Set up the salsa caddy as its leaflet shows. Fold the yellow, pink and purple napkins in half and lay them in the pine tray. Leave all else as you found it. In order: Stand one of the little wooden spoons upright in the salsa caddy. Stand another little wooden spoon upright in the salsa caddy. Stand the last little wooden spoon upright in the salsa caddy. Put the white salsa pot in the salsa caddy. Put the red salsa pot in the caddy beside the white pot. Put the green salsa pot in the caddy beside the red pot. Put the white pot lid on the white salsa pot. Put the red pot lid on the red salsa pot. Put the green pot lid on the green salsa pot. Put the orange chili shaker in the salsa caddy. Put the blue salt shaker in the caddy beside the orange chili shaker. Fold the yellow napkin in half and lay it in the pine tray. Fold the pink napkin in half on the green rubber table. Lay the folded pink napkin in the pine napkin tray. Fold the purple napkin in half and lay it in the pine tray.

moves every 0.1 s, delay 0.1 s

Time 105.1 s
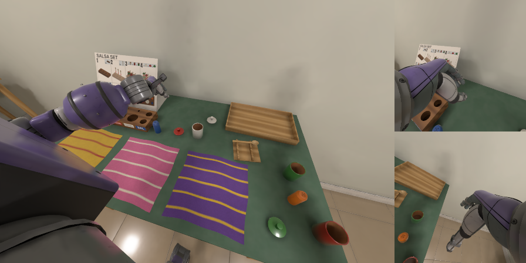C548 R619557281500600500547500588096t515488623i521606624m504606625r487607622e616536190 L465584383537582544548523416022t515472625i524435626m506434625r490459566e400562295 E528548

L553505496493512511500
L552504497493511511500
L551504497493510512500
L552504496493511512500e547504524
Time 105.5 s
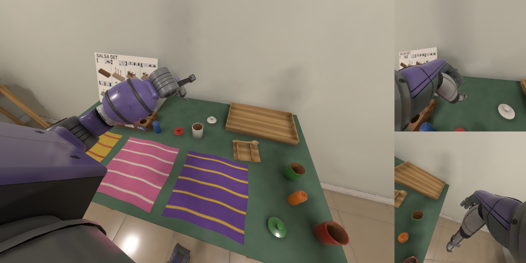C548 R619557281500600500547500588096t515488623i521606624m504606625r487607622e616536190 L488586381527592528529520407022t515472625i524435626m506434625r490459566e419569307 E528548

L551505496493511511500e546500522
L551506494493511511500e548498519
L550508491493510511500e548498515
L549508487494509510500e546497510
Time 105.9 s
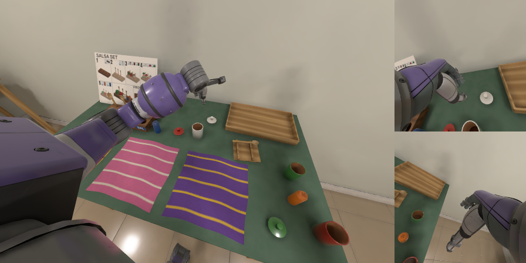C548 R619557281500600500547500588096t515488623i521606624m504606625r487607622e616536190 L507588378516597516513514402022t515472625i524435626m506434625r490459566e434569313 E528548

L546511481495508508500e542499505
L545512477497506506500e537498503
L541514474497505505500e534500501
L540514472497505505500e535502498
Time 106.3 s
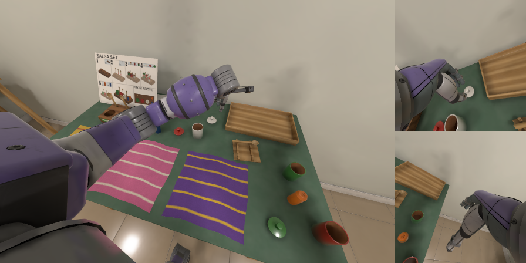C548 R619557281500600500547500588096t515488623i521606624m504606625r487607622e616536190 L528594368505600508500508400022t515472625i524435626m506434625r490459566e456568317 E528548

L540514472497505505500e536502495
L540514472497505505500
L540514471497505505500
L538517472497504505500
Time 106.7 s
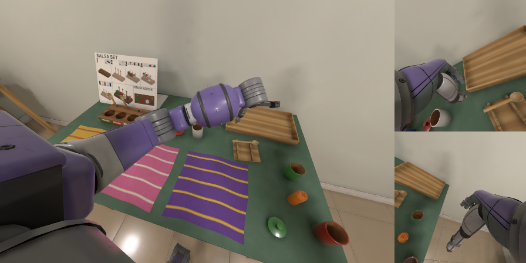C548 R619557281500600500547500588096t515488623i521606624m504606625r487607622e616536190 L545601356497600503492503400022t515472625i524435626m506434625r490459566e472569313 E528548

L535525476498503504500
L528529481498502502500
L519526488499501501500
L511518494
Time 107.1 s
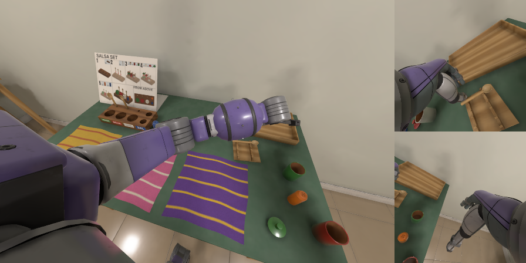C548 R619557281500600500547500588096t515488623i521606624m504606625r487607622e615536190 L558612347492600500489499401022t515472625i524435626m506434625r490459566e484571307 E528548

L504509498
hold
hold
hold
L499505500
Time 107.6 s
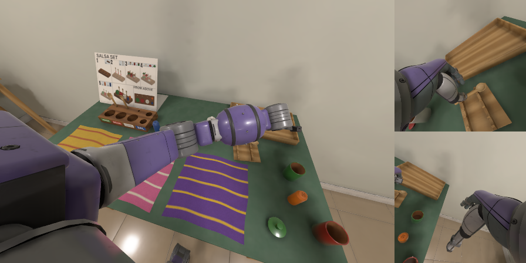C548 R619557281500600500547500588096t515488623i521606624m504606625r487607622e616536190 L559614347493600500489500401022t515472625i524435626m506434625r490459566e485572306 E528548

L499510501500500501500
L499516502e501501499
L500519501501500501500
L499521502501500502500
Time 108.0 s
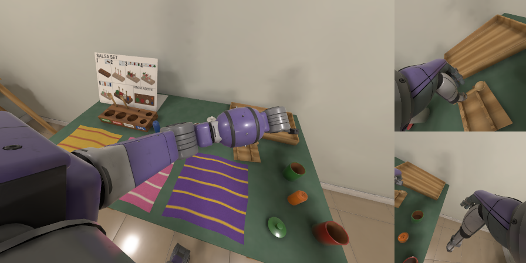C548 R619557281500600500547500588096t515488623i521606624m504606625r487607622e616536190 L558619347491600501489500401022t515472625i524435626m506434625r490459566e485573305 E528548

L499520501500500502500
L500515501500500502500
L500511501
L500506501
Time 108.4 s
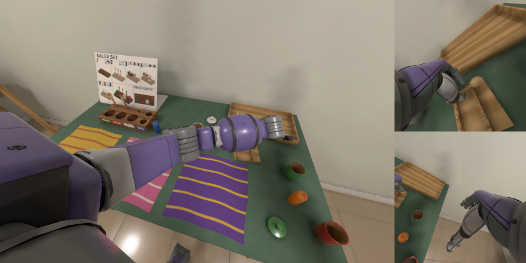C548 R619557281500600500547500588096t515488623i521606624m504606625r487607622e616536190 L558627348488599501489500401022t515472625i524435626m506434625r490459566e487574303 E528548

hold
hold
hold
Lt500496500i500504500m500502500
Lt500494500i500506500m500505500
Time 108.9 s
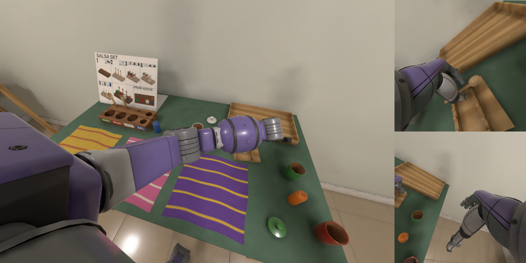C548 R619557281500600500547500588096t515488623i521606624m504606625r487607622e616536190 L558628348488599501489500401022t515472625i524435626m506434625r490459566e487574303 E528548

Li500506499
Lt500494499i499507499m500505500
Lt500495500i500506500m500505500
Lt500495500i500504500m500505500
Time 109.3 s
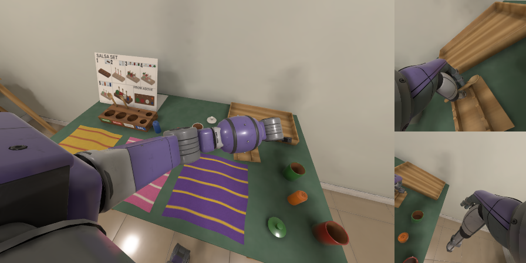C548 R619557281500600500547500588096t515488623i521606624m504606625r487607622e616536190 L558628348488599501489500401010t515466625i524442625m506440625r490459566e487574303 E528548

Lt500501500i500499500m500505500
Lt500495498i499503499m500501499
Lt501490496i499505498m500502498r500500498
Lt501486496i499507498m500503498r500500497
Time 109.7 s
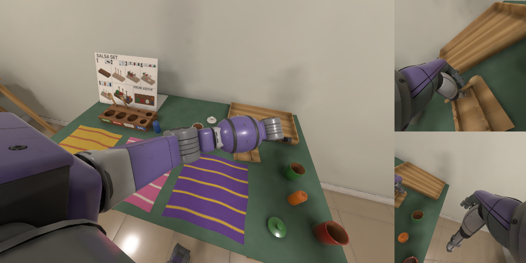C548 R619557281500600500547500588096t515488623i521606624m504606625r487607622e616536190 L558628348488599501489500401007t515465625i524443626m506443625r490459566e487574303 E528548

Lt501487496m499505498r500500497
Lr500500497
Lr500500497
Lr500500497
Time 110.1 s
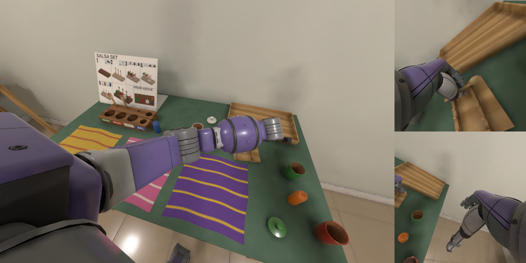C548 R619557281500600500547500588096t515488623i521606624m504606625r487607622e616536190 L558628348488599501489500401005t515463624i525444626m506443625r490459562e487574303 E528548

hold
L500498500r500499497
L500490500
L500479500
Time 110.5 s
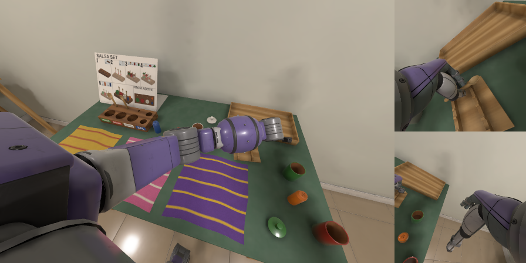C548 R619557281500600500547500588096t515488623i521606624m504606625r487607622e616536190 L558627348488599501489500401005t515464624i524444626m506443625r490459558e487574304 E528548

L498469501t502488496i498507497r500499498
L496462503
L490464506503497497500e487491513
L483472509505494493500
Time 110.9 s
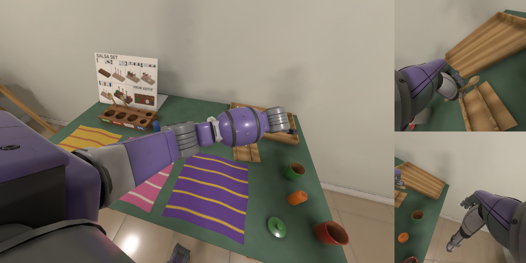C548 R619557281500600500547500588096t515488623i521606624m504606625r487607622e616536190 L557613349489599502489501401005t515464624i524444625m506443625r490458556e484570308 E528548

L476479513506492492500
L474484515507491491500
L472485517507490490500
L472486517507491490500
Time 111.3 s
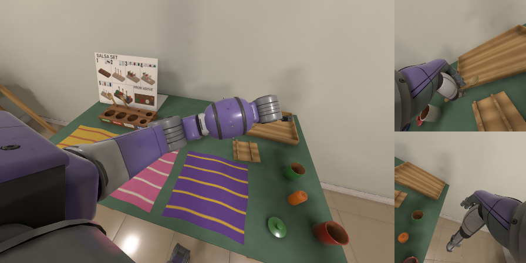C548 R619557281500600500547500588096t515488623i521606624m504606625r487607622e616536190 L548605354500599510501510401005t515464624i524444625m506443625r490458556e475572311 E528548

L471485517508491491500
L472486516508491491500e472502504
L473486515507491490500e473501503
L472486516507491490500e474502501
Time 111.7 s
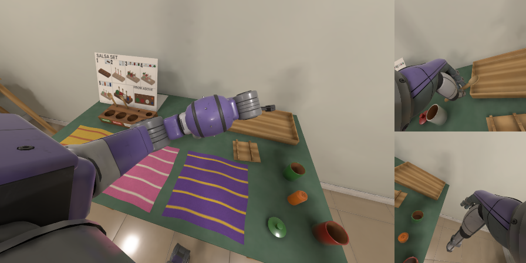C548 R619557281500600500547500588096t515488623i521606624m504606625r487607622e616536190 L535597362514596524518521404005t515464624i524444625m506443625r490458556e459574313 E528548

L472486516507490491500e476502500
L472487516507490491500e477501499
L472487516508491490500e476501498
L472489515508491490500
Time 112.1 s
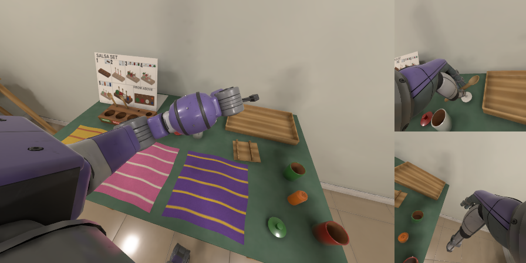C548 R619557281500600500547500588096t515488623i521606624m504606625r487607622e616536190 L523591370523590536535527410005t515464624i524444625m506443625r490458556e448575312 E528548

L471491514508491490500
L469492513508490490500
L467495512507491491500
L463497512507491491500e471500492
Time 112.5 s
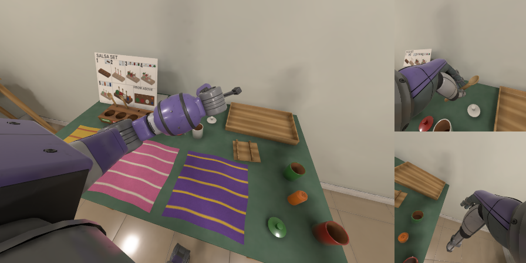C548 R619557281500600500547500588096t515488623i521606624m504606625r487607622e616536190 L512587375530582549550530419005t515464624i524444625m506443625r490458556e441576310 E528548

L460499511508491490500e468499490
L459502510508491490500e469500488
L457505509508490490500e469500486
L457505509508490490500
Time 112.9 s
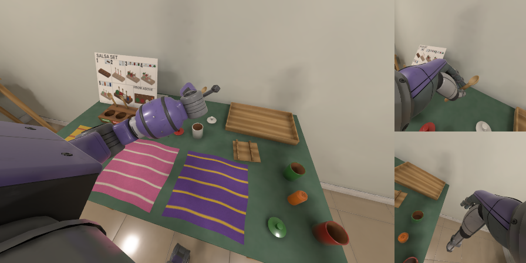C548 R619557281500600500547500588096t515488623i521606624m504606625r487607622e616536190 L493586381534570563566530431005t515464624i524444625m506443625r490458556e424576304 E528548

L458506508507491491500
L458507508507491491500
L458506508508490490500e477496486
L457506509508490490500e479494487
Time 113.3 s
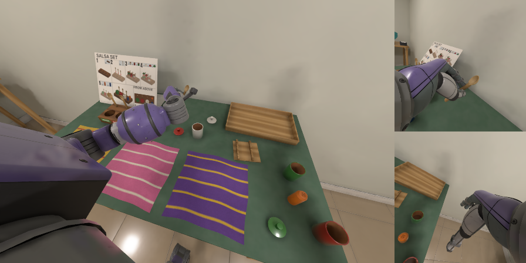C548 R619557281500600500547500588096t515488623i521606624m504606625r487607622e616536190 L475588385533557575579527445005t515464624i524444625m506443625r490458556e413575298 E528548

L458506509508491490500e481495488
L458507508507491490500e483496488
L458507508507490490500
L458505509508490490500e493508484
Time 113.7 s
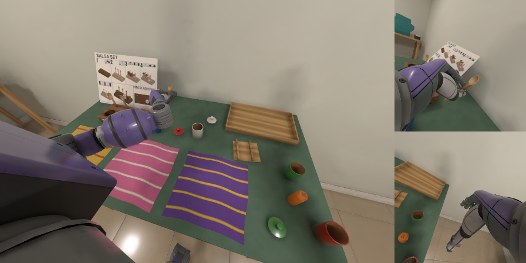C548 R619557281500600500547500588096t515488623i521606624m504606625r487607622e616536190 L456590389530543585589519459005t515464624i524444625m506443625r490458556e405573292 E528548

L458506509508490491500e500519479
L459507508507491491500e506525476
L459507508507491490500e512528477
L459510508507491491500e518529479
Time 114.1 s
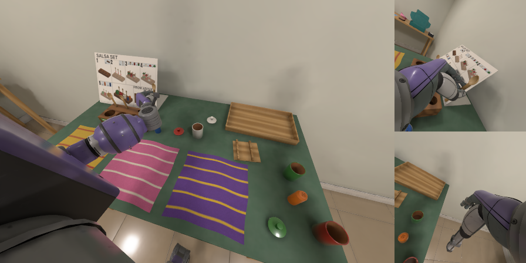C548 R619557281500600500547500588096t515488623i521606624m504606625r487607622e616536190 L438592393523529593596510473005t515464624i524444625m506443625r490458556e407582283 E528548

L459512509506492493500e520526482
L460514509504494495500e521522486
L461516509503496496500e523520490
L464517508503496497500m500506497r500499500e524517494
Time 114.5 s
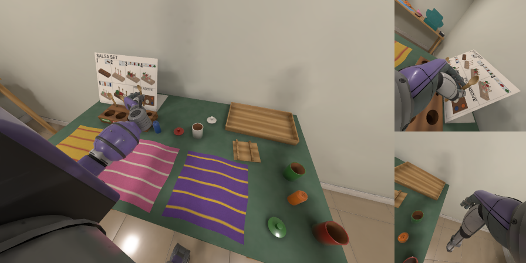C548 R619557281500600500547500588096t515488623i521606624m504606625r487607622e616536190 L420598397516520597599501483005t515464624i524444625m506443625r490458556e415592276 E528548

L476519505502497498500e524515497
L491517502e521511499
L499510501e514506499
L501503501
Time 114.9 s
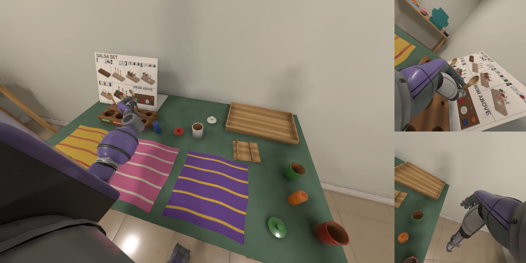C548 R619557281500600500547500588096t515488623i521606624m504606625r487607622e616536190 L411605399514518597599499486005t515464624i524444625m506443625r490457556e423597275 E528548

hold
L500500500
hold
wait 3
L500501500501500499500e505503500
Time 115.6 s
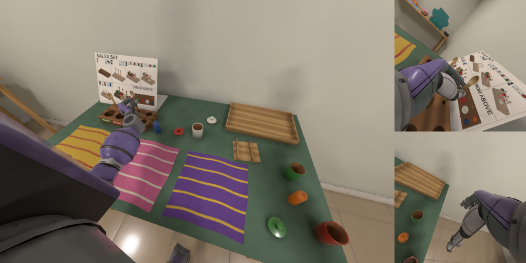C548 R619557281500600500547500588096t515488623i521606624m504606625r487607622e616536190 L411605399514518597599499486005t515464624i524444625m506443625r490457556e424597276 E528548

L500503500e509504500
L500504501500500498500e509504500
L500504501e509503500
L500504500e509504500
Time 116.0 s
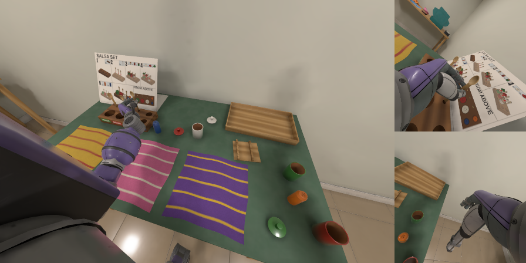C548 R619557281500600500547500588096t515488623i521606624m504606625r487607622e616536190 L411606399514517597599497486005t515464624i524444625m506443625r490457556e427598276 E528548

L500503500e509503500
L500505500e509503500
L500504500e509503500
L500505500e509503500
